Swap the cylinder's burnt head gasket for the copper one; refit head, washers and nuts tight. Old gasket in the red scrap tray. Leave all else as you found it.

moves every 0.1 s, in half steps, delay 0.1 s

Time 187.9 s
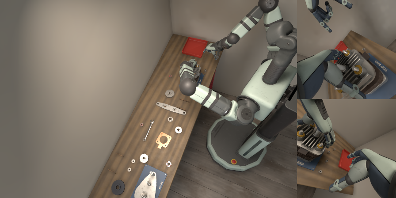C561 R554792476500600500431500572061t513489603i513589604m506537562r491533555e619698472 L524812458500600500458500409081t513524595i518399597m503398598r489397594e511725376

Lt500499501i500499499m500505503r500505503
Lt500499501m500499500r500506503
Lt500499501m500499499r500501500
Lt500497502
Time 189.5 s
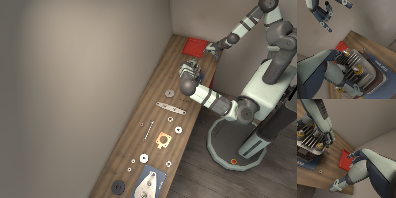C561 R554792476500600500431500572061t513489603i513589604m506537562r491533555e619698472 L524812458500600500458500409081t513514601i518400598m503401599r490400597e511725376

Lt501472504i499517505m500509502r500506502
Lt501473504m500509502
Lr500504502
L500500496498500502500i500517505
hold
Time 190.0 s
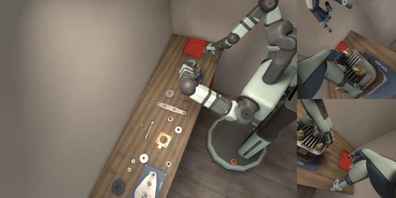C561 R554792476500600500431500572061t513489603i513589604m506537562r491533555e619698472 L524812458500600500458500409081t513511602i517402598m503402600r489402597e511725376

L500500496500500500500
hold
hold
hold
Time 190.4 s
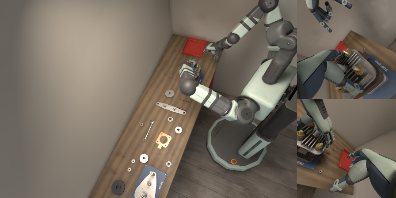C561 R554792476500600500431500572061t513489603i513589604m506537562r491533555e619698472 L524812458500600500457500410081t513511602i518402598m503402600r489402597e511725376

L502492498
L502484500500502498500
hold
hold
L504492498t499473503m500509502r500505502
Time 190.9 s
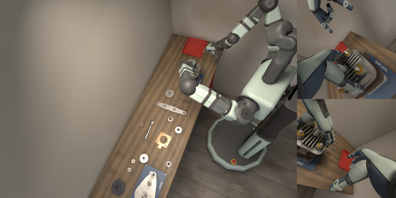C561 R554792476500600500431500572061t513489603i513589604m506537562r491533555e619698472 L524810459501600500456500410081t514511602i518402598m503402600r489402598e511725376

hold
hold
Rt500505501i500497501 L502490498
Rt500508501i500490499 L502480498
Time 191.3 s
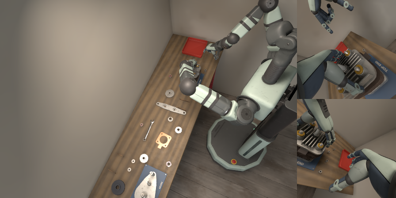C561 R554792476500600500431500572061t513489603i513589604m506537562r491533555e619698472 L524810459501600500457500410081t514511602i518403598m503403600r489402598e511724376

Rt500510497i500487494 L502444498
Rt500511491i500487489 L504412498
Rt500511488i500492490 L504410496t498473503r501504502
Rt500505492i500497494 L502430492
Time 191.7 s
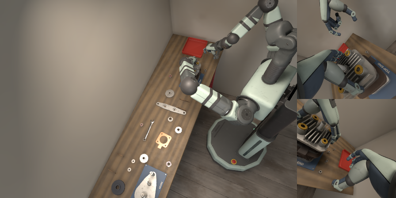C561 R554792476500600500431500572041t513501601i513574598m506537562r491533555e619698472 L524800459501600500457500410081t514512602i518403598m503403600r489403598e513718374

Rt500504495i500498497 L489446476
Rt499502500i500498500 L476458455r500506502
Rt500508499i501492499m500500498r500501498 L465474433e483490439
Rt500501499i500501500m499500500r500501500 L461488422500500502500
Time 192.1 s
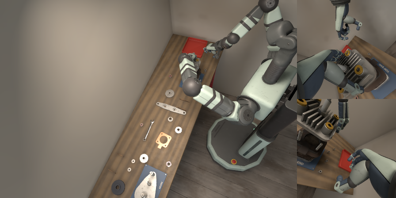C561 R554792476500600500431500572032t513508593i513569592m506537562r491533555e619698472 L522788454501600500457500410081t513512602i518403598m503403600r490402598e514712366

Rt500505499i500496498m500500499r500500499 L458496416
R500500494500498500500t499498498i499504499m500500501r500500501 L458498418
R487502485498494498500t500498499 L458496420
R473504473498488498500t500497499r500500501 L458496420
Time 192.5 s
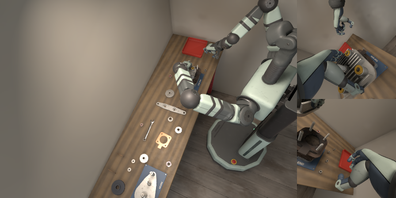C561 R553792475500600500430500572027t513512591i513567591m505537562r491534555e617698472 L511787435500600500457500410081t513512602i518403598m503403600r489403598e510711347

R458508458498480496500 L458496418r501504502
R448510446496474496500 L458496418
R441512441496472496500 L458494420e503512438
R441512441496472496500 L461496422r500506502
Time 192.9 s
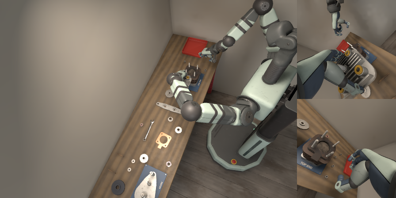C561 R543794466503600498420504560031t513510591i513569591m505537562r491534555e608700469 L501787417500600500457500410081t513512602i518403598m503403600r490402598e511712332

R450514450498476496500 L469496437
R462516462498480498500e462524496 L480494457
R479514477498488500500 L493494478
R494510492
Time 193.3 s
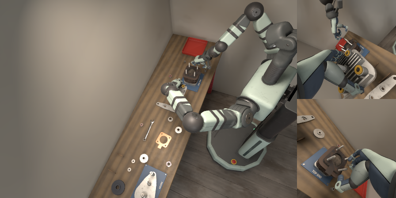C561 R533797456507600497412507547031t513510591i513569591m505537562r491534555e601703467 L495787406501600500457500410081t513512602i518403598m503403600r490403598e512714325

R500506498
hold
R504498500 Li500516505r500504501
R504498500500498500500
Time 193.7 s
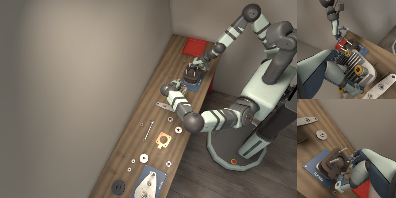C561 R531799455507600497411507545031t513510591i513569591m505537562r491534555e599705466 L495787405500600500457500410081t513512602i518403598m503403600r490403598e512714325

hold
hold
L504496502500500502500
L504496500
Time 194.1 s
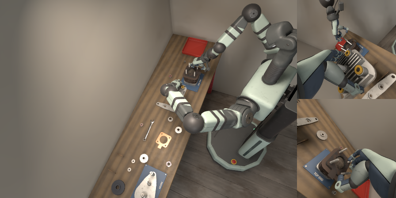C561 R531799455507600497411507544031t513510591i513569591m505537562r491534555e599705467 L495787405500600500457500410081t513512602i518403598m503403600r490402598e512714325

R506498502
hold
R504498502
R504498502
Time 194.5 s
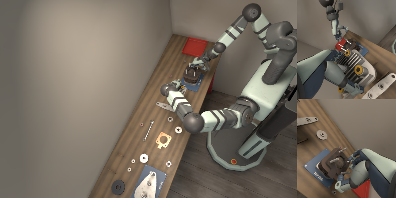C561 R532799456507600497411507544031t513510591i513569591m505537562r491534555e600705467 L494787405500600500457500410081t513512602i518403598m503403600r490402598e512713324

hold
hold
R506508498
R506518498
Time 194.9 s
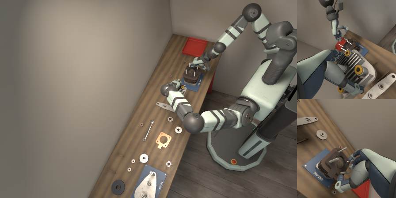C561 R532799456507600497411507544031t513510591i513569591m505537562r491534555e600705467 L495787405500600500457500410081t513512602i518403598m503403600r490402598e512713324

R506534498498502500500
R504546500
R504552500
R504550500 Lm501509502r501503501
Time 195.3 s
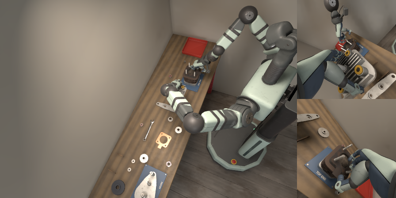C561 R532807456507600496411508545031t513510591i513569591m505537562r491534555e596709468 L494787405500600500457500410081t513512602i518403598m503403600r490402598e512713324

R504542498
R504532500
R504520500
R504510500
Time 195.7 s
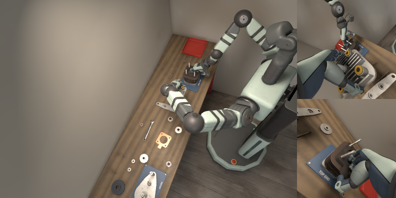C561 R532816455507600496411508545031t513510591i513569591m505537562r491534555e592714469 L494787405500600500457500410081t513512602i518403598m504403600r490402598e512713324

R504504500
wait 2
R504500500
R504502500
hold
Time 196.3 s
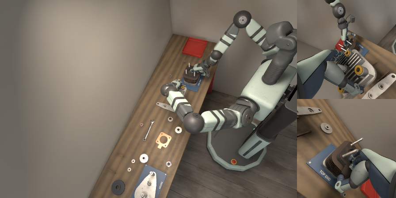C561 R532817455507600496411508545031t513510591i513569591m505537562r491534555e591716469 L494787405500600500457500410081t513512602i518403598m504403600r490402598e512713324

Ri500500501
Lt500473503m500509502r499503501
hold
R504500500t500502500i500498501
R504498500t501505500i501495501
R504494500
Rt501505500i501495500
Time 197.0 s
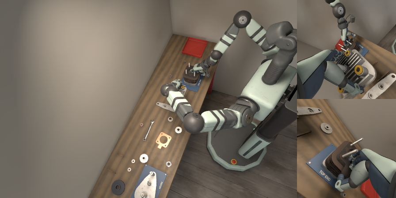C561 R532817455507600496411508545026t513513591i513566592m505537562r491534555e591716469 L494787405500600500457500410081t513511602i518403598m504403600r490402597e512713324

Ri500500499 L504494500
hold
Rt499499499i500497499
Rt500502499i501492498m500500498r500500498
Rt500506498i502489497m500500497
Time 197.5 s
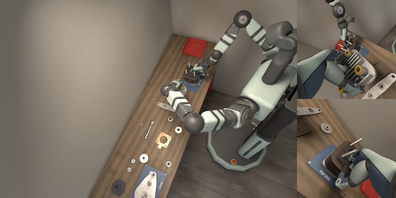C561 R532817455507600496411508545023t514515590i513565591m505537562r491534555e591715469 L494787405500600500457500410081t513511602i518403598m504403600r490402597e512713324

Rt500507499i501489497r500500498
Rt500508498m500500497r500500498
Ri502489497r500500498
Rt500508498m500500497r500500498 Lt501474503i499517505m499510502r500503501
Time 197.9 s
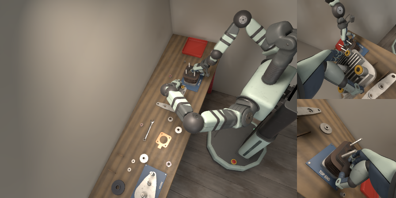C561 R532817456507600496411508545021t514516590i513564591m505537558r491534552e591715469 L494787405500600500457500410081t513511602i518403598m504403600r490402597e512713324

R506498498r500500498
R506494498500498502500m500500497r500500498
R506488498502498504500
R504482498504500508500m500500498r500501498
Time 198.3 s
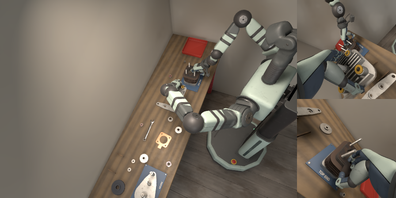C561 R532816456506600497411507545021t514516590i513563592m505537555r491534550e592714469 L494787405500600500457500410081t514512602i517403598m503403600r489402598e512713324

R504480496504500510500
R504482498504500510500t500510498i501489497m500501498r500501498 Lt498474503m501510502
Rt500507498i501492498m500501499
Rt500504499i501495498m500500501r500501500
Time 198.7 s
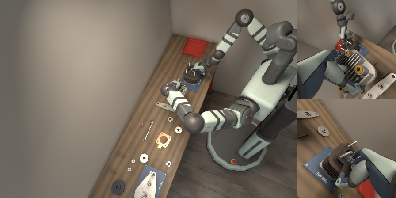C561 R532813455500600500411500545021t514516591i514562592m505537553r491535548e593713468 L495787405500600500457500410081t514512602i517403598m503403600r489402598e512713324

Ri501495498m500499503r500500502
hold
R504496500
R504490500m500500502r500499502
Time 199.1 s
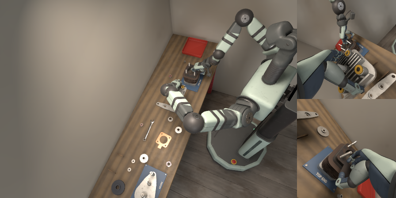C561 R532813456500600500411500545021t514516591i514562592m505537556r491535549e593713468 L494787405500600500457500410081t514512602i517403598m503403600r489402598e512713324

R502484500
R502472500m500500501r500500501 Lt497474503r501503501
R504460500r500500499
R504452500
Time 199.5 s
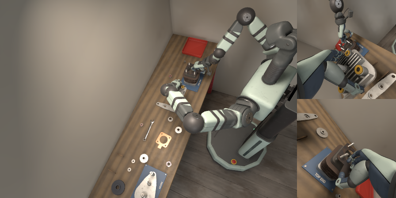C561 R532807456500600499411500545021t514516591i514562592m505537557r491535551e596709467 L494787405500600500457500410081t513511602i518403598m503403600r490402597e512713324

R504450500
R504452504r500500501e524480505
R505456512
R505466534
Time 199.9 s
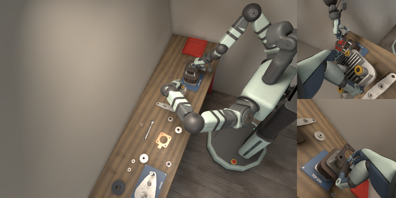C561 R532798456500600499411500545021t514516591i514562592m505537557r491535551e601704468 L494787405500600500457500410081t512512602i518403598m504403600r490402597e512713325

R506476556500498500500
R508488580
R510496596
R510500602
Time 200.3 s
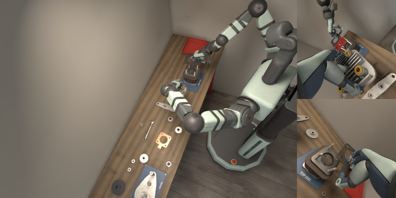C561 R533795470501600499410501544021t513516591i514562592m505537557r491535551e608704473 L494787405500600500457500410081t512512602i518403598m504403600r490402597e512713325

R511502604 Lt500474503i500517505r500503501
R508502602500498502500
R508504600
R510514594
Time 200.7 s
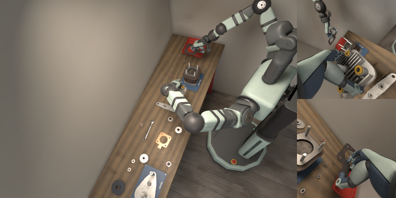C561 R535796492500600499410501544021t513516591i514562592m505537557r491535551e616709482 L494787405500600500457500410081t512512602i518403598m504403600r490402597e512713324

R510530586
R507546576502500502500
R507560568
R507566564500500502500e487562527
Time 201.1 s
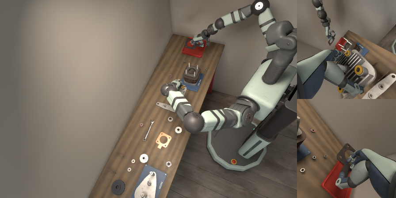C561 R537804511500600500410500544021t513516591i514562592m505537557r491535551e618716488 L495787405500600500457500410081t513512602i518403598m504403600r490402597e512713324

R507568562e485566525
R507568560500498502500
R507568560
R506564554 Lt501474503m500510502
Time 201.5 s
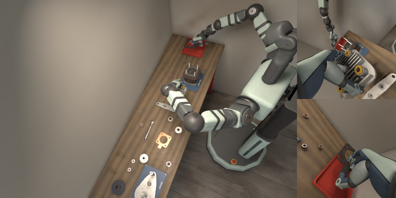C561 R538819525500600500410500543021t513516591i514562592m505537557r491535551e616729493 L495787405500600500457500410081t513512602i518403598m504403600r490402597e512713324

R504558544
R503542528
R503526512
R502510504
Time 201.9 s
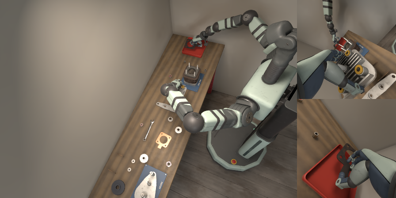C561 R539831533500600500410500543021t513516591i514562592m505537557r491535551e612740494 L494787405500600500457499410081t514512602i518403598m504403600r490402597e512713324

hold
hold
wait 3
R502496496
Lt498475503
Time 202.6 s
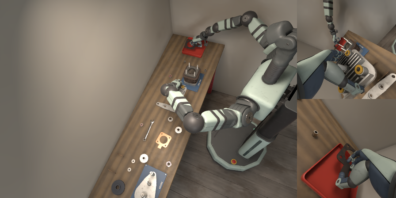C561 R539832534500600500410500543021t513516591i514562592m505537557r491535551e612742494 L495787405500600500457500410081t514512602i518403598m504403600r490402597e512713324

hold
hold
R502504500
R502514498
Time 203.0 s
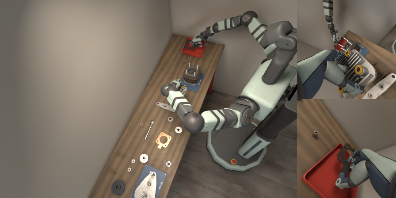C561 R539832533500600500410500543021t513516591i514562592m505537557r491535551e611742494 L495787405500600500457500410081t513512602i518403598m504403600r490402597e512713324

R502526498
R502536498
R504542498
R502540498
